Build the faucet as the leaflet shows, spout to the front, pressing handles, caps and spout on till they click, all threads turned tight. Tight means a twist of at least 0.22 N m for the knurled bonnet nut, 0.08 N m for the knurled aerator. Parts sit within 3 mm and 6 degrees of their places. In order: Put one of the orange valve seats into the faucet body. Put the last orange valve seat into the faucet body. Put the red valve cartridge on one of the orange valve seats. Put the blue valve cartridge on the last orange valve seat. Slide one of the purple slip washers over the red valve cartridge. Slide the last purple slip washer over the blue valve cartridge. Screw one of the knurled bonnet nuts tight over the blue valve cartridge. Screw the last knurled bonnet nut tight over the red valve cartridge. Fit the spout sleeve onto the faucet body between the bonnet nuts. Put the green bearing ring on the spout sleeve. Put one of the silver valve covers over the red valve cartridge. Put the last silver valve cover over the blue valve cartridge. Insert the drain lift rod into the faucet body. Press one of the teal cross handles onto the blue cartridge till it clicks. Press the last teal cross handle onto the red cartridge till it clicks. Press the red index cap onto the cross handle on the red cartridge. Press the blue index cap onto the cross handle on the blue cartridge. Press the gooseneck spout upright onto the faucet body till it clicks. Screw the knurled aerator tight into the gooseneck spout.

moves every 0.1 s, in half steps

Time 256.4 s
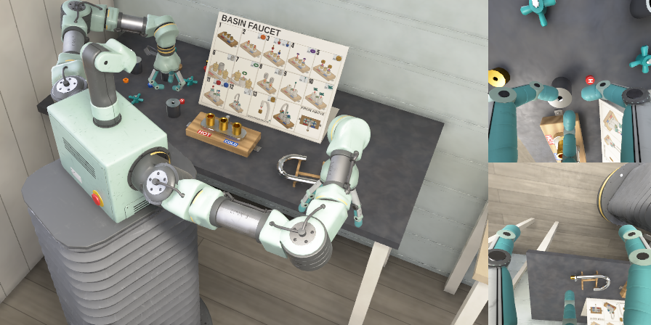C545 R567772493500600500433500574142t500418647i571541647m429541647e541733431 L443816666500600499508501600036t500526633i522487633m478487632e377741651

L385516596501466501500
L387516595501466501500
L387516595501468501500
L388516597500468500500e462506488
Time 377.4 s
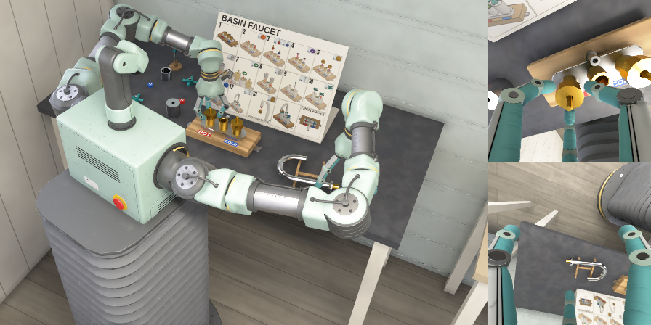C545 R579772517500600500420500561142t500418647i571541647m429541647e564733451 L484816630500600499598500481048t500532646i527484646m472484647e416738640

L496498498500358500500
L497496499501358502500
L497498499500356500500
L497498499500356500500
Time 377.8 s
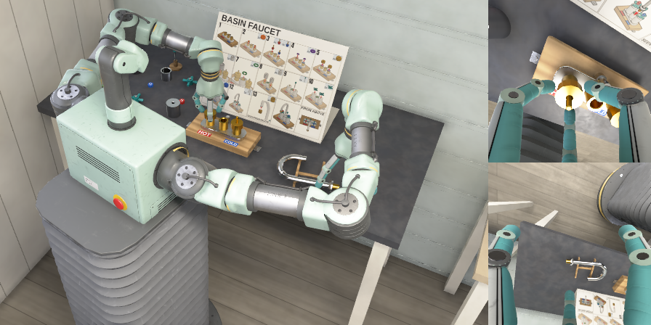C545 R579772517500600500420500561142t500418647i571541647m429541647e564733451 L484816630500600500579500561048t500532646i527484646m472484647e415741641

L496498500500356500500
L497498499500358500500
L497498499500358500500
L497498499500358500500
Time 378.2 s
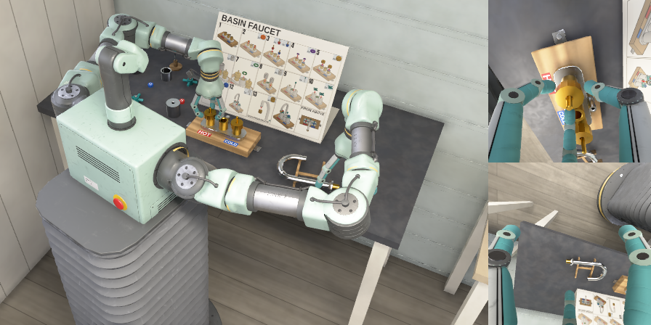C545 R579772517500600500420500561142t500418647i571541647m429541647e564733451 L484816630500600500507500600048t500532646i527484646m472484647e414746641

L497498499500358500500
L497498499500358500500
L497498499500358500500
L497498499500356500500
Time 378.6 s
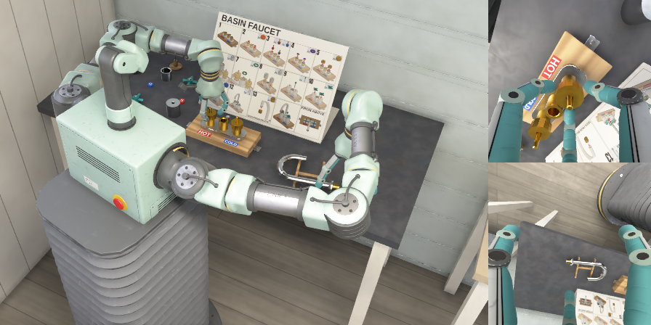C545 R579772517500600500420500561142t500418647i571541647m429541647e564733451 L484816630500600500431500572048t500532646i527484646m472484647e414751641

L497498499500356500500
L497498499500356500500
L497498499500364500500t500497500i497502500m504502500
L496498498500402500500t500496500i496502500
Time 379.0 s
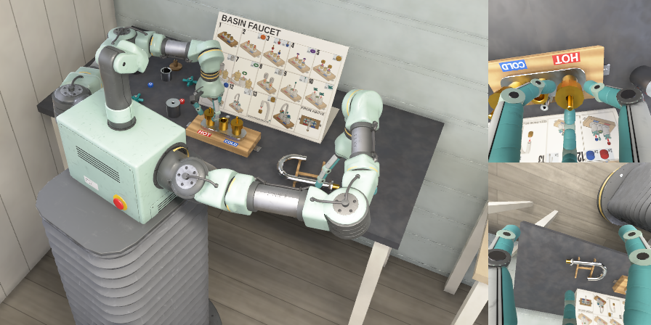C545 R579772517500600500420500561142t500418647i571541647m429541647e564733451 L484816630500600500400500498045t500530646i526485646m474485647e414757641

L497498499500442500500t500496500m504502500
Lt500496500i496502500m504502500
Lt500501500i499500500m501501500
Lt500494498i492505497m509505497
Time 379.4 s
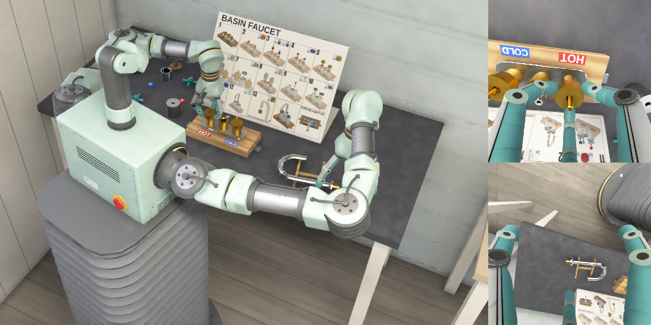C545 R579772517500600500420500561142t500418647i571541647m429541647e564733451 L484816630500600500402500481037t500527646i523487646m477487646e414759641

Lt500487495i484509492m516510492
Lt500483493i479512489m521513489
hold
L496496498500526500500i480511490
L496496498500570500500m519511490
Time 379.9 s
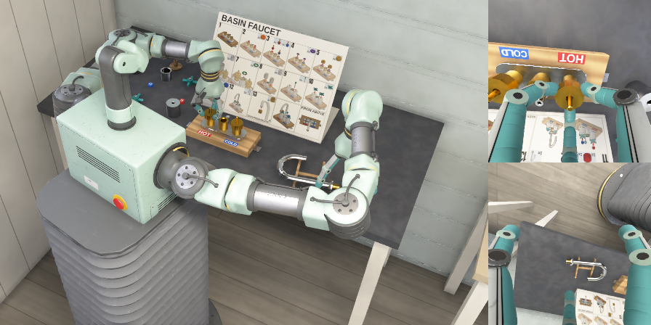C545 R579772517500600500420500561142t500418647i571541647m429541647e564733451 L484816630500600500401500489035t500526645i522487646m478488646e414758641

L496496498500610500500
L497496499499634498500m520510490
L497496499499640498500
L497496499500642500500
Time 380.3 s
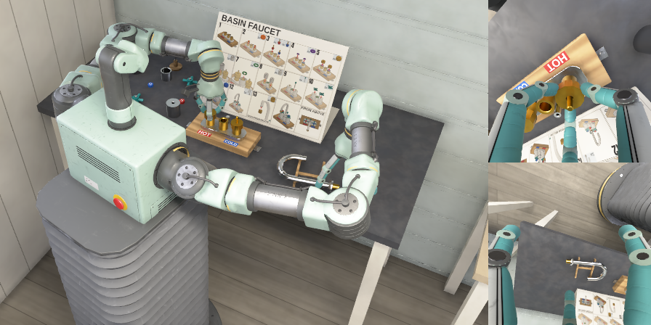C545 R579772517500600500420500561142t500418647i571541647m429541647e564733451 L484816630500600500421500561035t500526645i522487646m478488646e414754641

L497496499500642500500i482513490
L497496499500644500500
L496496500500644500500
L496496500500642500500
